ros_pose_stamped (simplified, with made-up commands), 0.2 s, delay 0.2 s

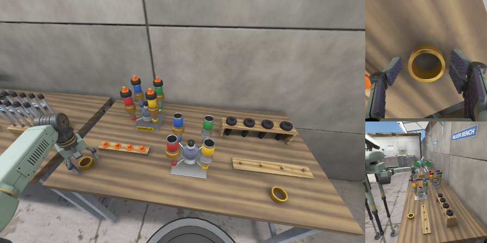R 527 502 24, 0 0 -100, -82 57 0, 78. Base. Head 8 42. Camera 239 12 594, 74 10 -67, 14 -99 0
pose: {position: {x: 0.5270, y: 0.5023, z: 0.0243}, orientation: {x: -0.465, y: 0.885, z: 0.000, w: 0.000}}
gripper: {position: 0.0785}
base: {forward: 0.0000, left: 0.0000, turn_left: 0.000}
head: {pan: 0.139, tilt: 0.732}

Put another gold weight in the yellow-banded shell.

pose: {position: {x: 0.5269, y: 0.5023, z: 0.0203}, orientation: {x: -0.465, y: 0.885, z: 0.000, w: 0.001}}
base: {forward: 0.0001, left: 0.0000, turn_left: 0.000}
